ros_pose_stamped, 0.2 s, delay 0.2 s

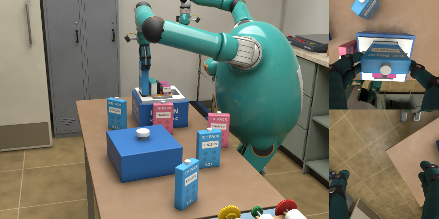R 371 -400 1096, 0 0 -100, 0 100 0, 126, tips 0 -75 146, 12 74 147, -12 74 147. L 456 76 1072, -1 0 -100, 45 -89 0, 79, tips 0 51 145, 12 -45 147, -12 -45 147. Base. Camera -54 1754 1504, 22 -91 -34, -97 -24 1
right_pose: {position: {x: 0.3711, y: -0.3998, z: 1.0962}, orientation: {x: -0.001, y: -1.000, z: 0.001, w: 0.001}}
right_gripper: {position: 0.1261}
right_thumb: {thumb_x: 0.0000, thumb_y: -0.0749, thumb_z: 0.1456}
right_index: {index_x: 0.0115, index_y: 0.0737, index_z: 0.1467}
right_middle: {middle_x: -0.0115, middle_y: 0.0737, middle_z: 0.1467}
left_pose: {position: {x: 0.4564, y: 0.0761, z: 1.0725}, orientation: {x: -0.973, y: -0.232, z: 0.003, w: 0.002}}
left_gripper: {position: 0.0786}
left_thumb: {thumb_x: 0.0000, thumb_y: 0.0506, thumb_z: 0.1455}
left_index: {index_x: 0.0115, index_y: -0.0451, index_z: 0.1466}
left_middle: {middle_x: -0.0115, middle_y: -0.0450, middle_z: 0.1467}
base: {forward: 0.0000, left: 0.0000, turn_left: 0.000}

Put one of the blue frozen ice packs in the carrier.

right_pose: {position: {x: 0.3710, y: -0.3998, z: 1.0963}, orientation: {x: -0.001, y: -1.000, z: 0.001, w: 0.001}}
left_pose: {position: {x: 0.4567, y: 0.0748, z: 1.0639}, orientation: {x: -0.973, y: -0.232, z: 0.003, w: 0.002}}
left_gripper: {position: 0.0637}
left_thumb: {thumb_x: 0.0000, thumb_y: 0.0192, thumb_z: 0.1406}
left_index: {index_x: 0.0115, index_y: -0.0187, index_z: 0.1426}
left_middle: {middle_x: -0.0115, middle_y: -0.0185, middle_z: 0.1427}
